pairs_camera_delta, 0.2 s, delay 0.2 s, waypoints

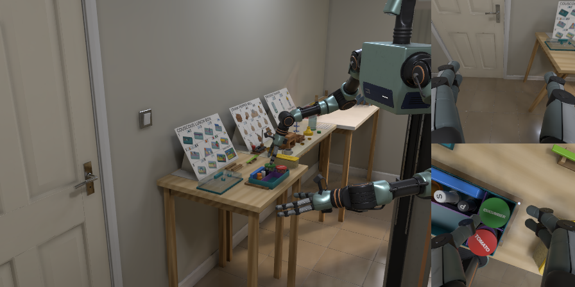R 301 81 2142, -28 89 36, 11 -34 93, 71, tips 0 -44 146, 12 44 147, -12 43 146. L 243 195 1302, -81 17 56, 52 -23 82, 126, tips 0 75 145, 12 -74 147, -12 -74 147. Base. Camera 1661, -1 -95 -30

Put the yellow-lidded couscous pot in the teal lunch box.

R: position x=+50 y=-38 z=+84 rotation rx=+1.3 ry=+17.1 rz=+0.0 grip=+1 thumb thumb_x=+0 thumb_y=-1 thumb_z=+0 index index_x=+0 index_y=+1 index_z=+0 middle middle_x=+0 middle_y=+1 middle_z=+0 | L: position x=+0 y=-1 z=+1 | base forward=+0 left=+0 turn_left=+0.0
